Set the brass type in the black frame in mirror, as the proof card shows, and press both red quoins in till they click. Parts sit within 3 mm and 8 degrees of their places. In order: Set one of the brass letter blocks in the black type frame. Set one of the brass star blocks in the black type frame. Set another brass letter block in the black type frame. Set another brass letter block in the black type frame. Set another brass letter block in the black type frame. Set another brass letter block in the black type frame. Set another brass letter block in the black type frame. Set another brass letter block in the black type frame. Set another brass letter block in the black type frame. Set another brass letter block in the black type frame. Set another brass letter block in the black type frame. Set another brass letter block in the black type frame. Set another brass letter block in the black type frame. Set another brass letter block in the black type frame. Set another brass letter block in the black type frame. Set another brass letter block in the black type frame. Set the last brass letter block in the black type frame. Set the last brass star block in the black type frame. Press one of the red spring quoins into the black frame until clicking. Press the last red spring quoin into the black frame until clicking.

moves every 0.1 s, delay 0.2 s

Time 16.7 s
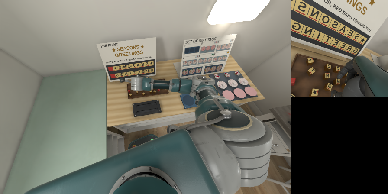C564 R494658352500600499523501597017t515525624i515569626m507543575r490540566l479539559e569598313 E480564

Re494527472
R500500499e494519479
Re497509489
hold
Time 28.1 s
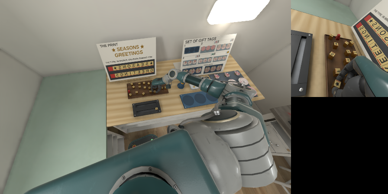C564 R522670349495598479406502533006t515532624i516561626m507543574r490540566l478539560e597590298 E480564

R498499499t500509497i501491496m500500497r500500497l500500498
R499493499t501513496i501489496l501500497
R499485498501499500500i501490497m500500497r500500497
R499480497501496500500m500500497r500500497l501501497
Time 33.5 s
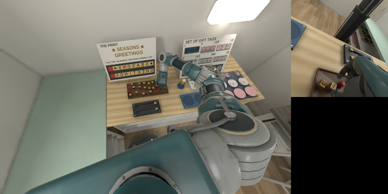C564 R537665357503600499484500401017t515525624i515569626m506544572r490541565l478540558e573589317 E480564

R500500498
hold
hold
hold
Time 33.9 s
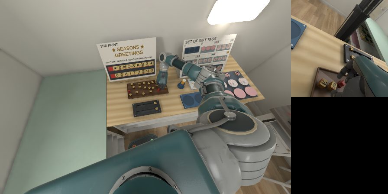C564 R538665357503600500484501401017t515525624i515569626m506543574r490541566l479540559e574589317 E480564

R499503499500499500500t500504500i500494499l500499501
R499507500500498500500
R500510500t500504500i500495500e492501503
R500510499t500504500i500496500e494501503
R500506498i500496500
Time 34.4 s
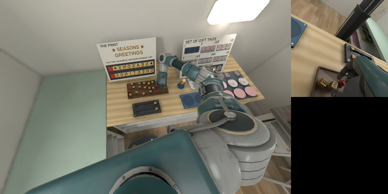C564 R537667357503600500485500401011t515528624i515564625m506544574r490541566l478539560e572590318 E480564

R499502498500501500500t499503500i500495500
R499499498500502500500t499503500i500496500
R499498498500502500500t500504500i500501500
R499492498t501503499i501497499l500500499
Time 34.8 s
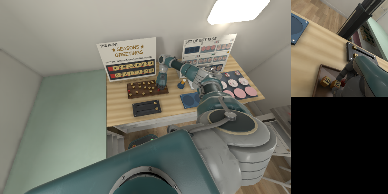C564 R538670357503600500484500401006t515531624i515560626m506544574r490541566l478539560e572590318 E480564

R499486498500501500500t501506498i501492497m500500498r500500498l501501498
R499481496501505500500t501509497i502487496m500500497r500500497l501500497
R498480494501510500500t501510497m500500497l501501497
R495483490500519500500m500500497r500500497
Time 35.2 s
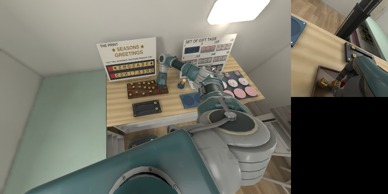C564 R537666357503600500482500402005t515532624i516559625m506544573r490541565l479539559e575588317 E480564

R492488487500528500500t501511497m500500497r500500497l501501498
R491494483500536500500m500500497l500500498
R490498481500541501500m500500497r500500497l500500498
R489499480500544501500e535493473
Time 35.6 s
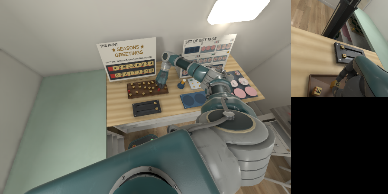C564 R535660353503600500453502412004t515532624i516558625m506544569r490541561l479540555e585587311 E480564

R488499480500544501500i501490497m500500497r500501497l500501498e535488472
R488500480500544500500e533486473
R488500480501544500500m500500497r500501498l500501498
R488500481501542500500
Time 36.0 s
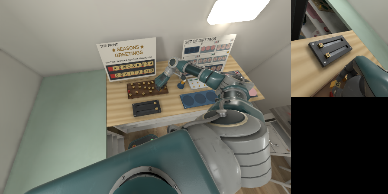C564 R530661345503600499411502455004t515532624i516559625m507544566r490541558l478540553e599584300 E480564

R489500482501540501500
R490501483501537501500m500501498r500501499l500501499
R490499484501533501500e511497483
R489499484500531501500e507512477
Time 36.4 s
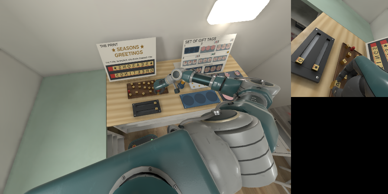C564 R526661338503600499401503512004t515532624i516559625m507544564r490542557l478541551e608577293 E480564

R489500483500533500500e503528467
R490500484501536500500e498536461
R490499484501539500500e490544456
R490500483501542499500e480552452
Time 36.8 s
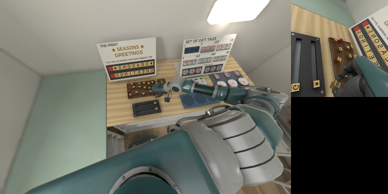C564 R522661332502600498417502555005t515532624i516559625m507545562r490542556l478542551e609587281 E480564

R490501483501542499500
R491501485501538499500
R493504487500530499500
R495508491500520499500
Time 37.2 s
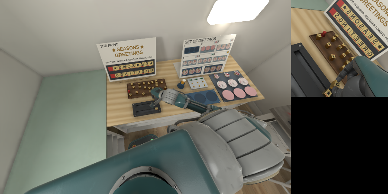C564 R518661326500600499454501589005t515532624i516559625m507545562r490542556l478542551e602603266 E480564

R496511495500511499500
R498512498500505499500
R498509499
R499504499
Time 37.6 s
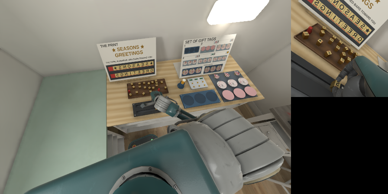C564 R516664323500600499484501599005t515532624i516559625m507545562r490542556l478542551e591615255 E480564

hold
R499500499
hold
hold
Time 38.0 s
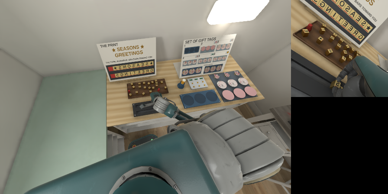C564 R516666323501600499485501599005t515532624i516559625m507545562r490542556l478542551e590615254 E480564

R499500499501498500500
R499501499502497500500
R500504499502498499500
R500506499
R501507499
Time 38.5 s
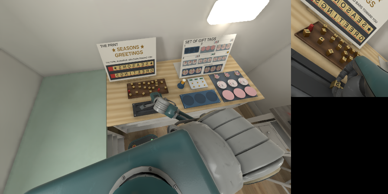C564 R516667323501600501482499598005t515532624i516559625m507545562r490542556l478542551e591615254 E480564

R501507499
R501505500
R501503500
hold
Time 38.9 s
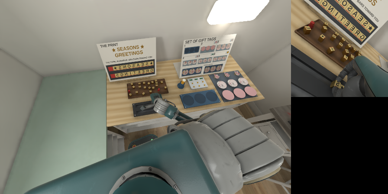C564 R517669323502600502482499598005t515532624i516559625m507545562r490542556l478542551e591615254 E480564

hold
R500499499
hold
Rt501508498i501493498r500501500
R499501499499500500500t500503499i500497499r500501500
R499501499498500500500t500499500i500501500r500499500
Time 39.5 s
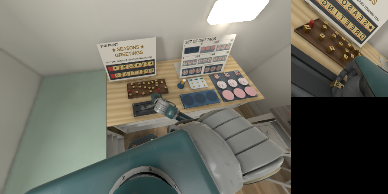C564 R517670323502600502482499598005t515532624i516559625m507545562r490542556l478542551e591615253 E480564

R499498498t500499500i500501500r500499500
R500495499499499500500t500498500i500502500
R501487502500496500500t500498500i500502500
R502480509500490500500t500496500i499504500
